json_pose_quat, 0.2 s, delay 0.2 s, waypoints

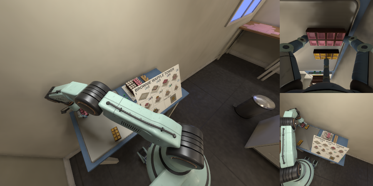R 556 302 30, 0 -24 -97, 87 -48 12, 95, tips 0 -59 146, 48 29 146, -44 26 146. Base. Camera 32 166 700, 48 -36 -80, -60 -80 0
{"arm": {"position": [0.556, 0.302, 0.030], "rotation": [0.103, 0.858, 0.499, -0.060], "gripper": 0.095, "thumb": [0.000, -0.059, 0.146], "index": [0.048, 0.029, 0.146], "middle": [-0.044, 0.026, 0.146]}, "base": [0.000, 0.000, 0.000]}

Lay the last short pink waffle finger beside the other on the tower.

{"arm": {"position": [0.549, 0.291, 0.078], "rotation": [0.104, 0.858, 0.500, -0.059], "gripper": 0.091, "thumb": [0.000, -0.056, 0.146], "index": [0.046, 0.026, 0.146], "middle": [-0.044, 0.025, 0.146]}, "base": [-0.001, 0.000, 0.000]}
